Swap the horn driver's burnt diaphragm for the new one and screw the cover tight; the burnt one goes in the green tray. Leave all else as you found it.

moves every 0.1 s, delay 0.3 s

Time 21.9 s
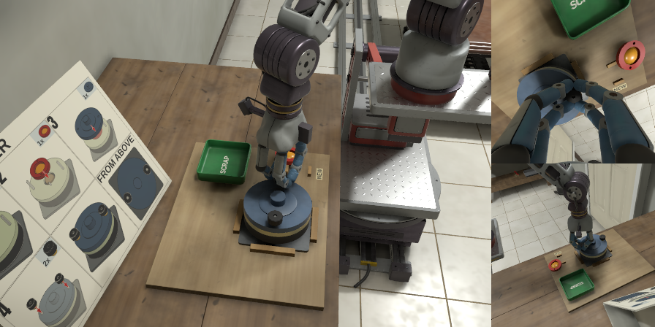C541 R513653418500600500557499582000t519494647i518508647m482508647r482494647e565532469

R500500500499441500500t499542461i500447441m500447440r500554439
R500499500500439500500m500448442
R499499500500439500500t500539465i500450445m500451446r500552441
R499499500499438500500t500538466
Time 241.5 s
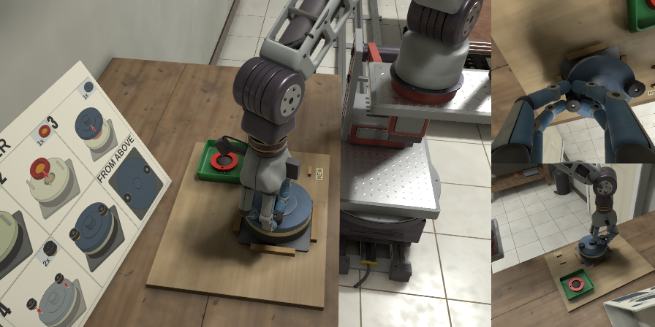C541 R505654396500600500542500591005t518487642i518508642m482518646r482482646e559544456

Rt500521487i500472479m500456471r500544470
Rt500508496i500488493m500469484r500531484
Rt500491504i500511506m500492497r500509497
Rt500482506i500523509m500504501r500496501
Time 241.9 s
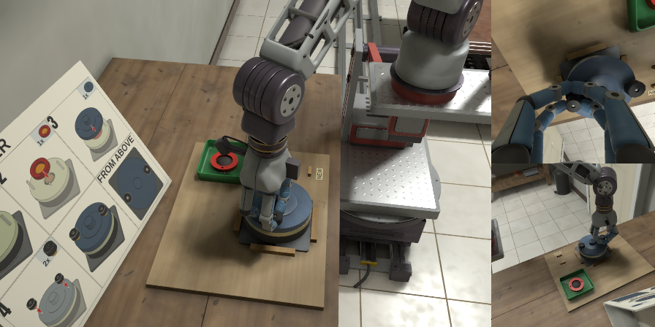C541 R505654396500600500542500591000t518493640i518502638m482517646r482483646e559544456

Rt500483505m500504501r500496500
Rt500490503i500515504m500504501r500496500
Rt500498501i500505501
R500500500500499500500i500501500m500501500r500499500
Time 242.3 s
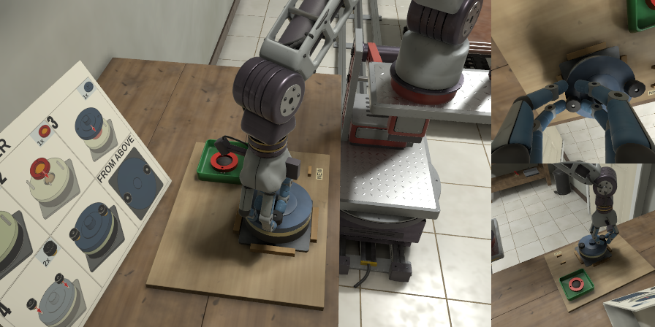C541 R505654396500600500542500591018t518481645i518515645m482519646r482481647e559544456

R500500500500496500500t500502500i500499500m500499500r500501500
R499500498500490500500
R499500496500479500500i500498500
R499500494500463500500t500501500
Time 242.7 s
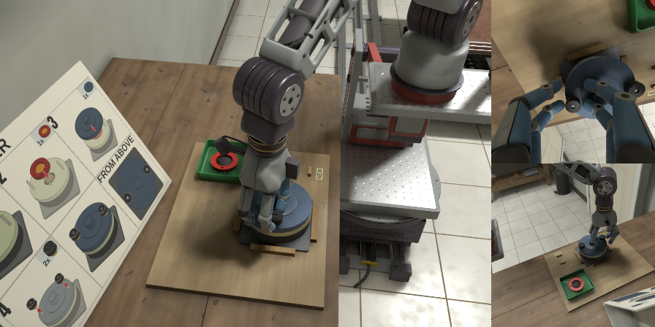C541 R505654396500600500542500591032t518476647i518524647m482522647r482478647e559544456

R500500493500450500500
R501501492500445500500t500501500i500499500
R503500492499444500500t500501500i500499500
R504500493499444500500
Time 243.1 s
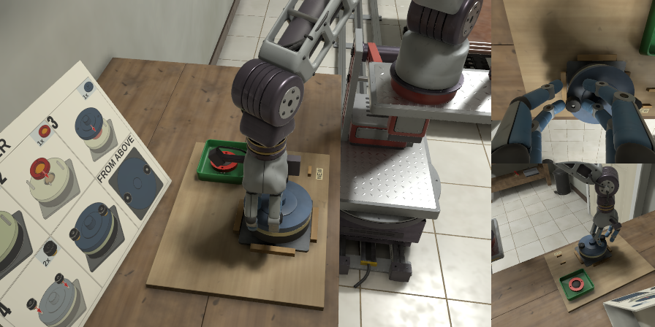C541 R504654394500600500504500600029t518478646i518523647m482521647r482479646e559545455

R505499493499444500500
R507500494500443500500
R507500496500449500500
R505500498500462500500
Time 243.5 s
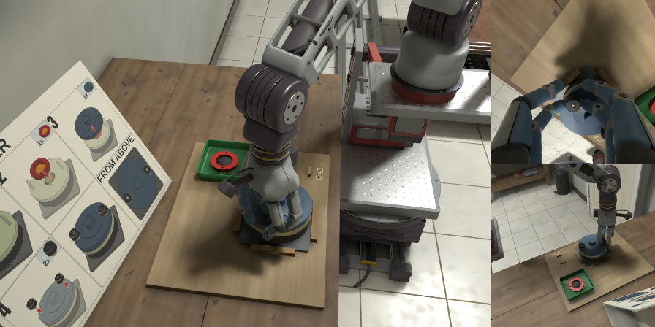C541 R506654391500600500432500573027t518479646i518522647m482521647r482479647e559546453

R503500499500477500500
R502500500500490500500
hold
hold
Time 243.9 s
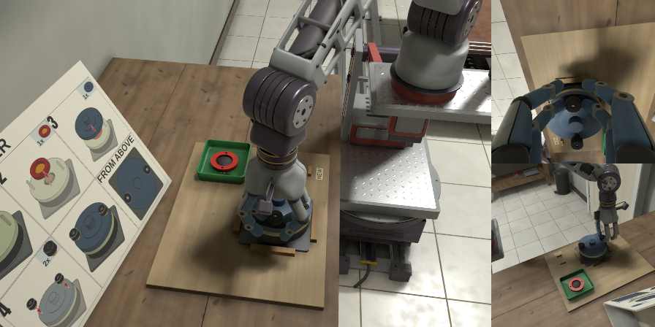C541 R508654390500600500402500518027t518479646i518522647m482521647r482479647e561546452

hold
Rt500502500i500497500m500496500r500503500
Rt500504500i500495500m500494500r500505500
Rt500504500i500495500
Rt500504500i500495500m500499499r500501500
Rt500501500i500499500m500496499r500502499
